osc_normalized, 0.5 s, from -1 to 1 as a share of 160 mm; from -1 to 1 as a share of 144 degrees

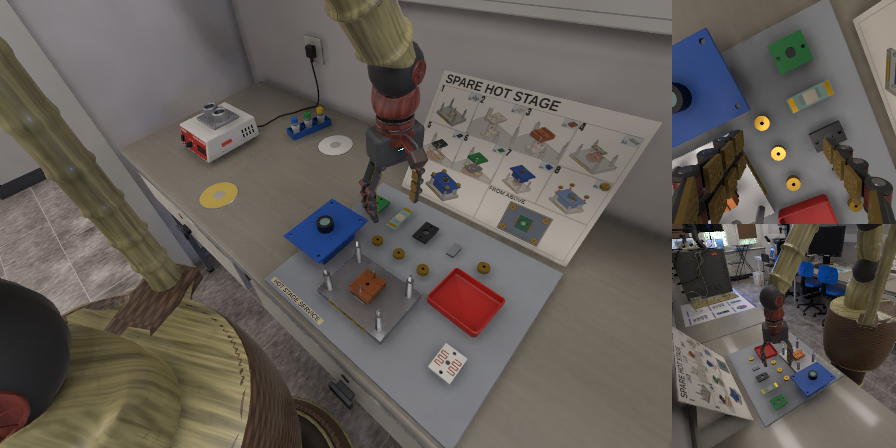R 275 503 131, 1 1 -100, 80 60 1, 86. Base. Camera 335 0 615, -25 64 -73, 96 25 -10

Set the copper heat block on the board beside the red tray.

[-0.116, -0.703, 0.009, -0.001, 0.003, -0.327, -0.31, 0.000, 0.000, 0.000]
